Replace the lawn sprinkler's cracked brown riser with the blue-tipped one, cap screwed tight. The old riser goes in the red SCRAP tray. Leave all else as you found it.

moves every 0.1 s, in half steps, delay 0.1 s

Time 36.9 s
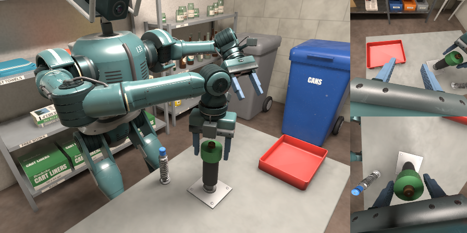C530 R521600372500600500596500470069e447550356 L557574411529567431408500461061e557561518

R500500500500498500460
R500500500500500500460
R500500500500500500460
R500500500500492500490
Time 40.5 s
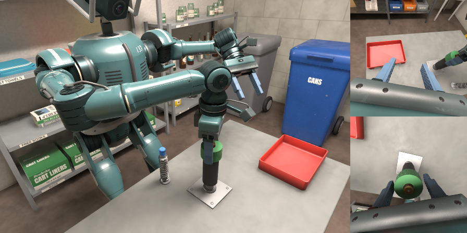C530 R521598372501600499459500409069e448552356 L556574411529567431408500461061e557561518

R499504502502606501500
R499502502502606501500
R500502500500606500500
R500502500500608500500
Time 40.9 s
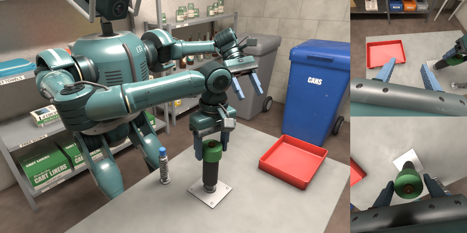C530 R521599372500600500407500463069e448553356 L557574411529567431408500461061e557561518

R500502500500608500500
R500500500501608498500
R500500500501606498500
R500500500500606500500
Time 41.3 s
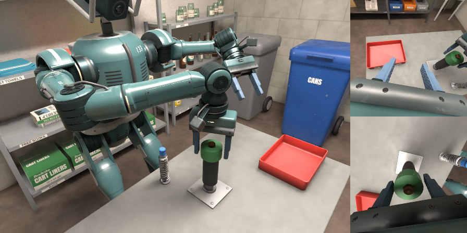C530 R521599372500600500408500539069e448553356 L557574411529567431408500461061e557561518

R500500500500608500500e502488501
R500500500500608500500
R500500500500608500500
R500500500500606500500
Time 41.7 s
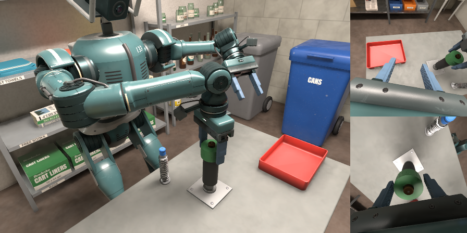C530 R521599372500600500463500593069e447551356 L557574411529567431408500461061e557561518

R500500500500606500500
R500500500501606498500
R500500500501608498500
R500500500500608500500
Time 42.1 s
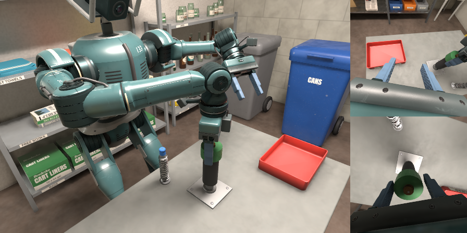C530 R521599372500600500538500592069e447551356 L557574411529567431408500461061e557561518

R500500500502608501500
R500502500502606501500
R500502500500606500500
R500500500500600500500
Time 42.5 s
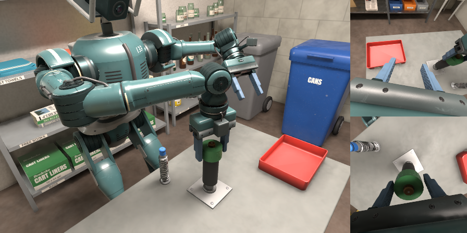C530 R521599372500600500592500539069e447550356 L557574411529567431408500461061e557561518

R500500500500564500500
R500500500500524500500
R500500500
R500498500500500500460
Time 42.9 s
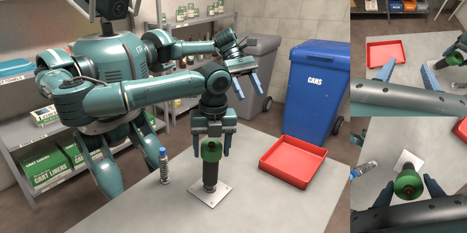C530 R521599372500600500600500501069e447550356 L557574411529567431408500461061e557561518

R500500500500500500460
R500500500500500500460
R500500500500500500460
R500500500500492500490
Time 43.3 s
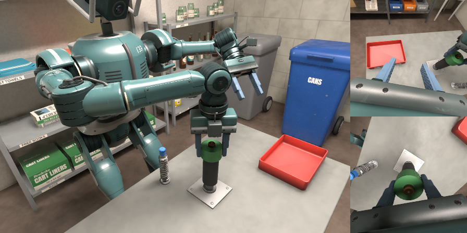C530 R521599372500600500600500501057e447550356 L557574411529567431408500461061e557561518

R500500500500454500490
R500500500500414500490
R500500500500394500500
R500498500500390500500
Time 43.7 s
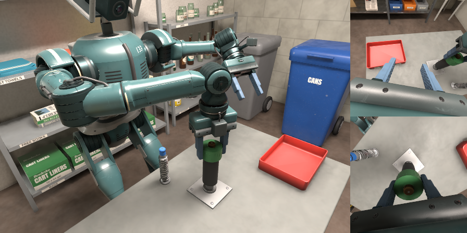C530 R521599372500600500591500541056e447550356 L557574411529567431408500461061e557561518

R500498500500388500500
R500498500500388500500
R500498500498390499500
R500498500498390499500
